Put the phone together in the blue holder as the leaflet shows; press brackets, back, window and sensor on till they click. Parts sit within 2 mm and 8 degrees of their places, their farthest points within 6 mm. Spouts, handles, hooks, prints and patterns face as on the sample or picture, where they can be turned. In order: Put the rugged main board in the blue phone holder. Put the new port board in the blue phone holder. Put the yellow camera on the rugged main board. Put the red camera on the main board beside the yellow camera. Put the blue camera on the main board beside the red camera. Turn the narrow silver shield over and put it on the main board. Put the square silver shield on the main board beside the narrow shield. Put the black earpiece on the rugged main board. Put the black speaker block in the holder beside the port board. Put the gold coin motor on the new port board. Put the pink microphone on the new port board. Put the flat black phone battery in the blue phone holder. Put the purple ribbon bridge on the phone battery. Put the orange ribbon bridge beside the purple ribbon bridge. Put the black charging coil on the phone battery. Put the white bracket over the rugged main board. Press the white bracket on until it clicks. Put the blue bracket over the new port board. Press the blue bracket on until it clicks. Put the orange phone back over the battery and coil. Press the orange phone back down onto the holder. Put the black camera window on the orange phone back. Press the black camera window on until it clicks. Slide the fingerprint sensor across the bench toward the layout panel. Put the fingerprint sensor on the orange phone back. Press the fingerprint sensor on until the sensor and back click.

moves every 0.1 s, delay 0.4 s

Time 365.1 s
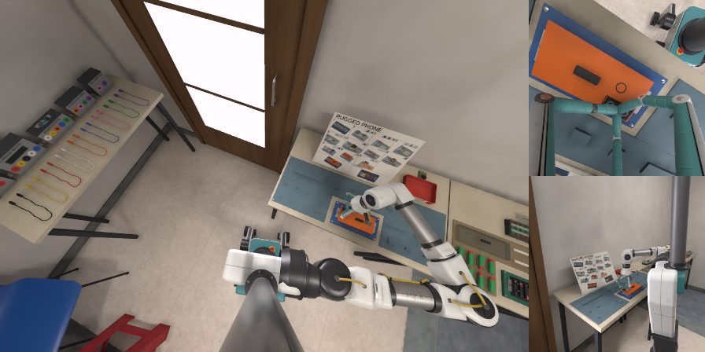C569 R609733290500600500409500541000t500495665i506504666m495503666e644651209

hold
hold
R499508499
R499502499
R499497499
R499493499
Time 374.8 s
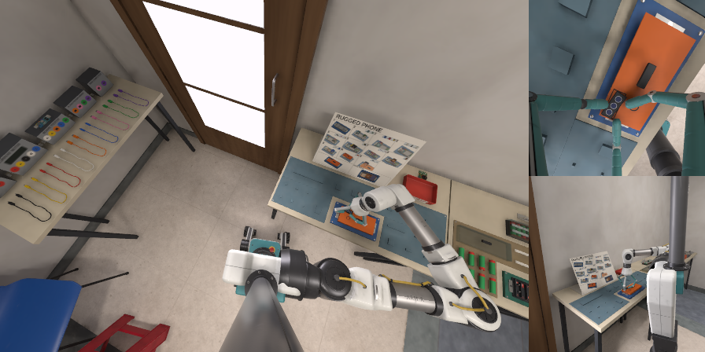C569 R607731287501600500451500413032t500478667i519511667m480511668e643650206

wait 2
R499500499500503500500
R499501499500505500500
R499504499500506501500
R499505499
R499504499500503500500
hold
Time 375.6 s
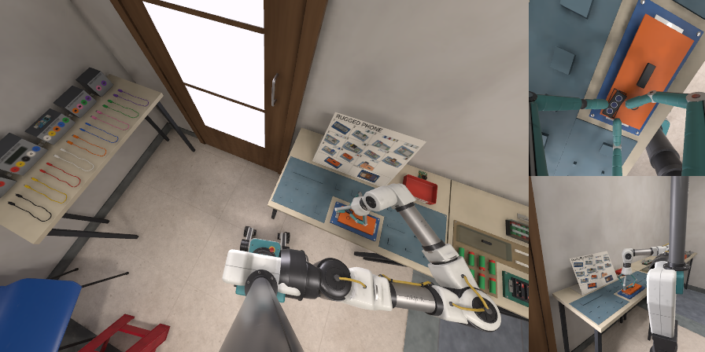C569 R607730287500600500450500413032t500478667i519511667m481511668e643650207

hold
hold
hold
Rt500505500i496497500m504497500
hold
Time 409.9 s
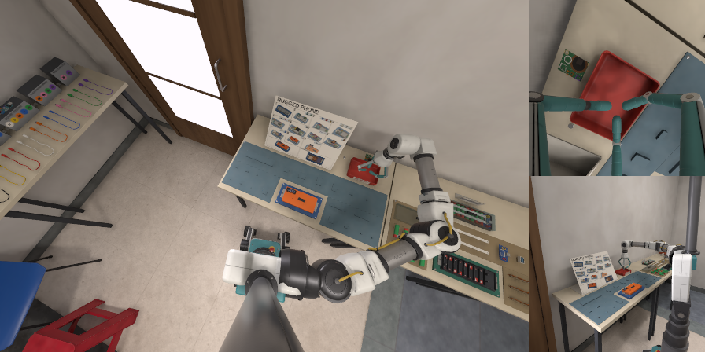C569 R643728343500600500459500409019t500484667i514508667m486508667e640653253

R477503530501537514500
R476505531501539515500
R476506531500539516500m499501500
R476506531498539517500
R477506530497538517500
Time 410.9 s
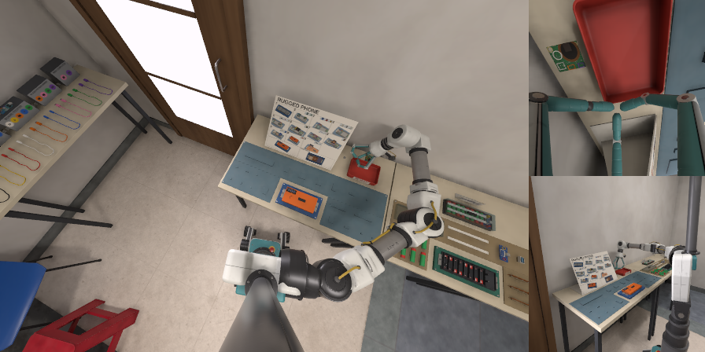C569 R629727362473596511410478462012t500488668i511506668m489506667e635658265

R494509502
hold
R498501499500500500500
hold
hold
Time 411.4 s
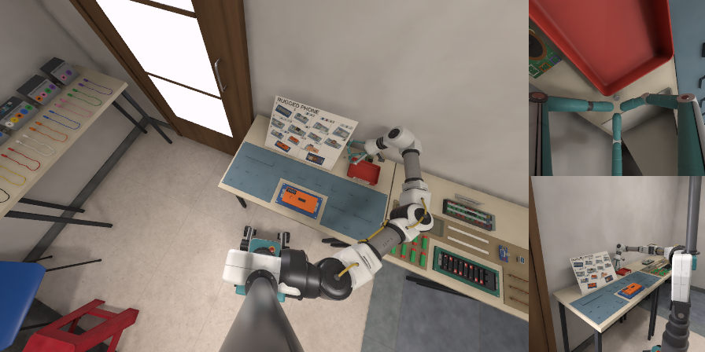C569 R623732369463592516407464490012t500488668i511506668m489506667e633663269

hold
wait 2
R499493499t500497500i502501500m497502500
R498486499t500492500i507504500m493504500
R498476499
R498470499
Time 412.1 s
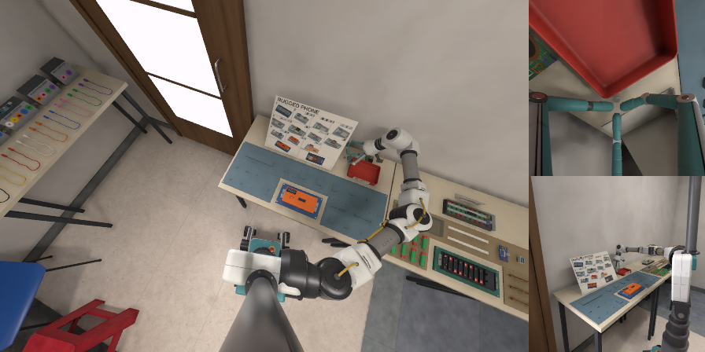C569 R622733369463591516407464491012t500488668i511506668m489506667e633664269

R498472499
R498478499
R498486499
R499492499
hold
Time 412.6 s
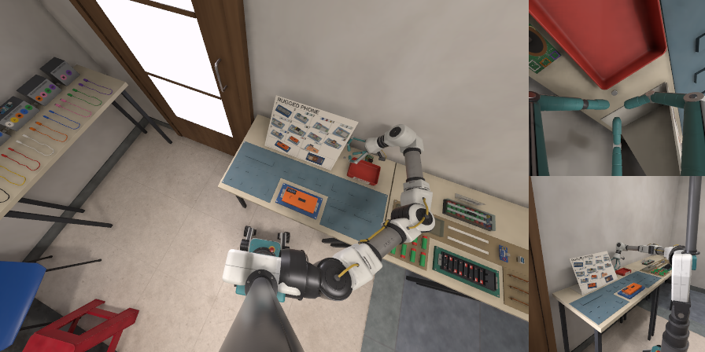C569 R622726369463591517407464491028t500480668i518510668m483510667e633662268

hold
hold
Rt500506506i492495505m508495505
Ri488493498
Rt500506505i484491490m508495504
Rt500507505i484491489m508495504
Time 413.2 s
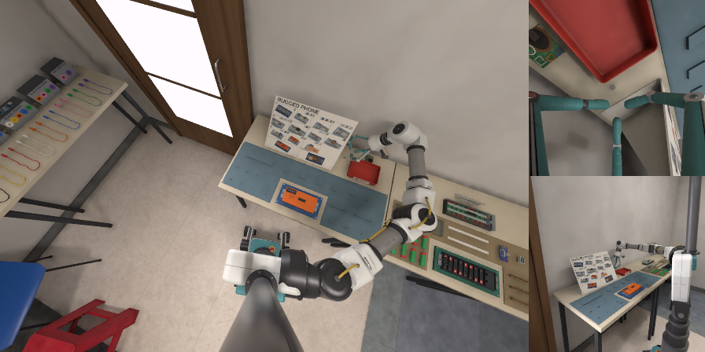C569 R622722369463591516407464491028t500480668i518510668m483510667e633659269

Rt500507505i486492488m509495504
Rt500507504i487492487m509495503
Rt500507504i488493486m505498504
Rt500507504i489494486m501499505
Rt500504505i490494489m499500506
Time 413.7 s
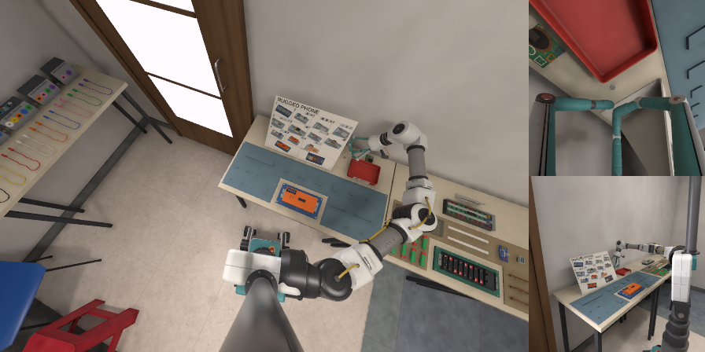C569 R622722369463591516407464491000t500490677i498499660m494503675e633659269

Rt500499505i491495491m497500505
Rt500495506i491495493m496500506
Rt500493506i491495492m495501506
Rt500493506i492495492m494502506
Rt500492505i492495491m494503505
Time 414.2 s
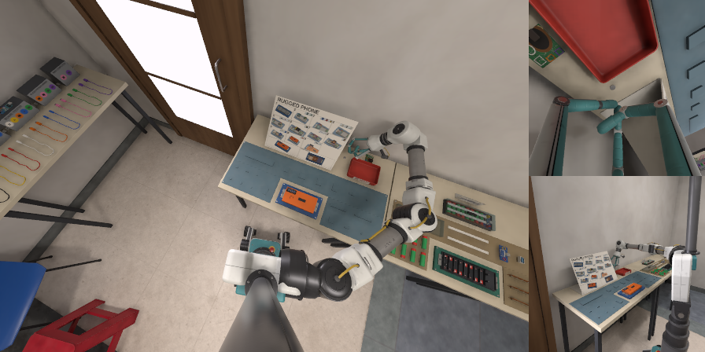C569 R622722369463591516407464491011t500495687i479488638m497504685e633659269

Rt500507504i493496493m507496503
Rt500507503i496498495m508496503
Rt500506502m504498503
Rm498501504
Rt500500501
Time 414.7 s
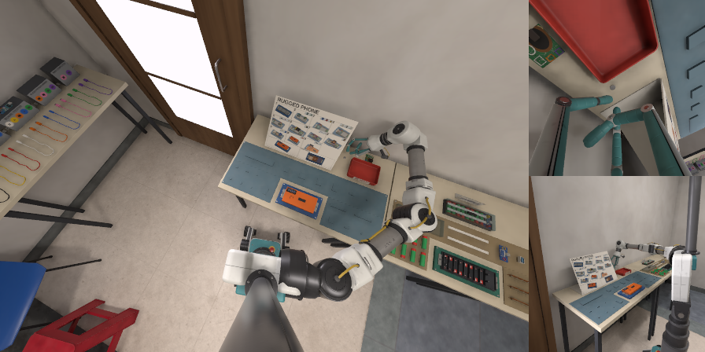C569 R622722369463591516407464491034t500484696i465479625m488507694e633659269

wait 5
R498499499501500497500
R498499498502500494500
R498500498503500489500
R497501497504500484500e507489487
R497502497505500481500
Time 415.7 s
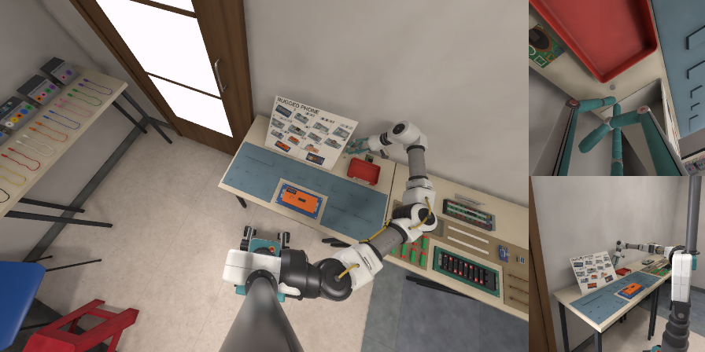C569 R622722369463591516407464491028t500491700i462478622m493504700e633659269

R497502497506500481500
R497502498505500485500
R498501498503500489500
hold
hold
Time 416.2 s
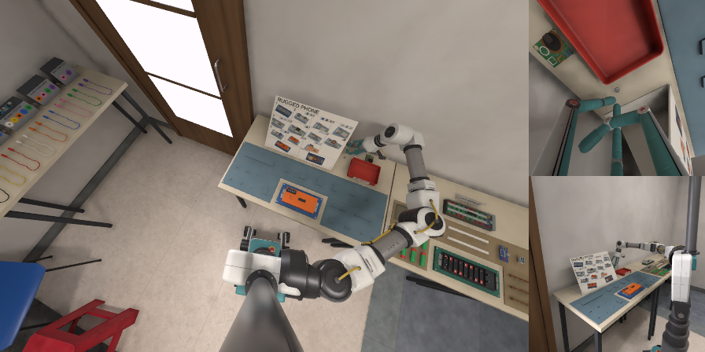C569 R623723369480596521402482490028t500491700i462478622m493504700e635656264

R499499499
hold
hold
hold
hold
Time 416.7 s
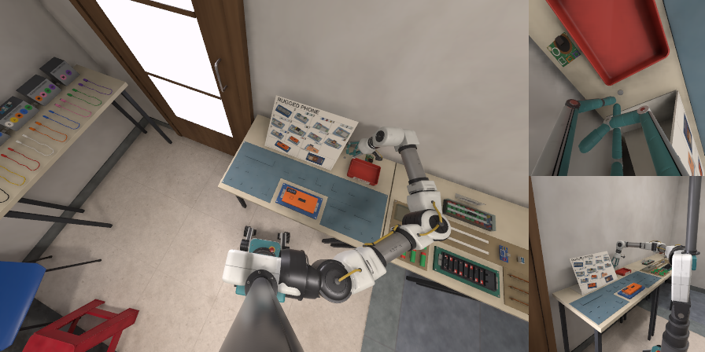C569 R623724369492597524401495489028t500491700i462478622m493504700e637654262

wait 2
R498503501
R498508502
R497513504
R497515505
R497514504501499500500
R498512502
R499510500
R499508499
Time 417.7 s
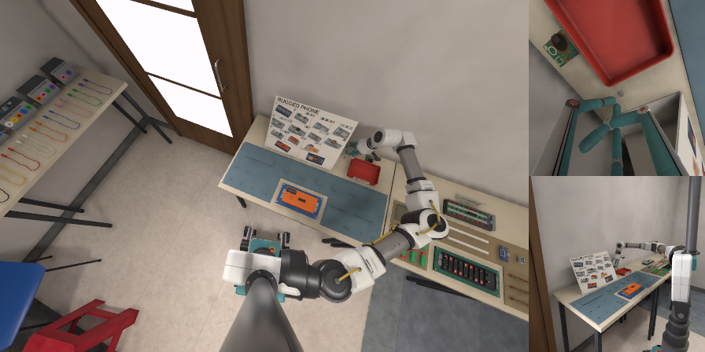C569 R623727370492597524401494489028t500491700i462478622m493504700e636655263

R499505500
R498502499
R497500495
R495499490
R493499486
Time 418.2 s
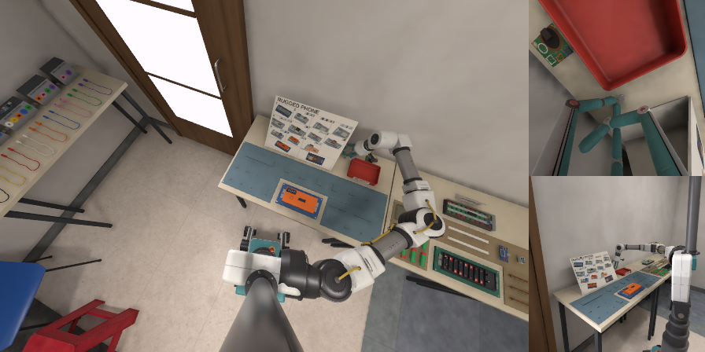C569 R623733371492597525401494489028t500491700i462478622m493504700e636657264

R492499484
R492499484
R492499483
R492499483t500500499
R492499483
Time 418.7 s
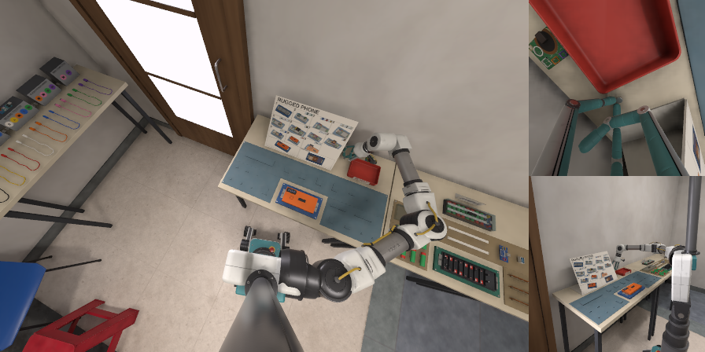C569 R622733368492596525401495489028t500491700i462478622m493504700e637657262

R492498483
R491498483t500500501
R491498483m500501500
R491498483
R492499483
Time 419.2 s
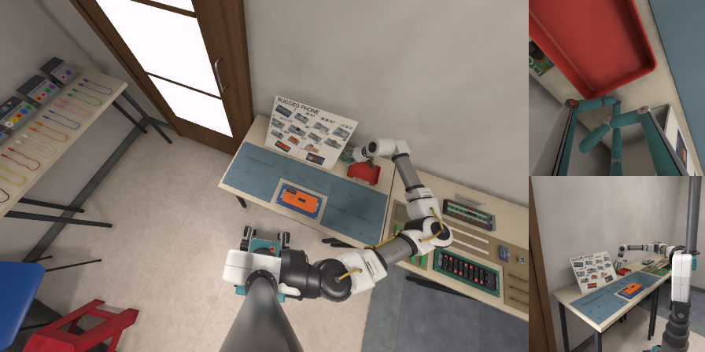C569 R619733362492596525401495489028t500491699i462478622m492504700e639657256

R492499483
R492499485500500499500
R493499486502501498500
R493500488505501494500t500499499
R493500488508502491500
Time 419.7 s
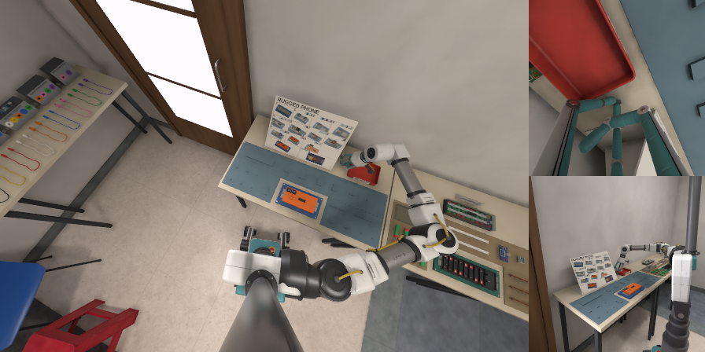C569 R616733356492596525401495489028t500492700i462478622m493505700e641657251

R492500490510502489500m500499500
R492500491510502490500
R493500490507501492500t500501501m501500500
R493500488m502500500
R493500488500501495500m502501500
